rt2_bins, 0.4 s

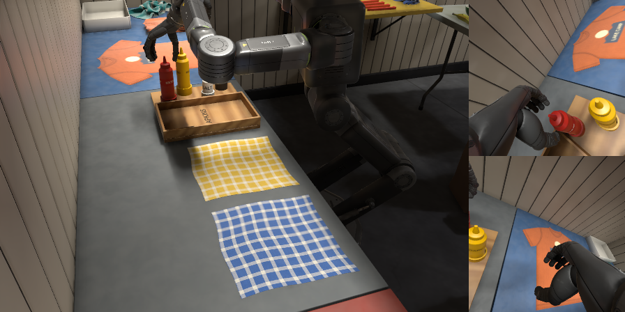R 427 -293 238, 0 0 -100, 98 -18 0, 50, tips 15 15 124, 21 80 126, 4 80 125, -12 80 122, -28 82 109. L 535 -27 194, 0 0 -100, -96 27 0, 56, tips 15 -12 125, 21 -83 125, 4 -82 126, -12 -82 122, -27 -83 109. Base. Camera 347 1273 688, -3 -82 -57, -100 4 0

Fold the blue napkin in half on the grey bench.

0 137 204 126 127 127 128 123 128 128 128 128 128 128 128 128 128 128 128 128 128 128 128 132 194 147 127 127 108 109 128 128 128 128 128 128 128 128 128 128 128 128 128 127 128 128 128 128
